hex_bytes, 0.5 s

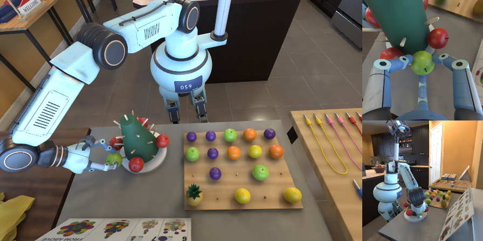R -290 563 262, 58 78 25, -2 33 -95, 45, tips 0 -30 145, 26 15 146, -27 15 146. Base. Camera 1426, -6 80 60, 100 7 0

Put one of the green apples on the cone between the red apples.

7EB7CE8A0800800800CB3800800800800800800800800800800800800
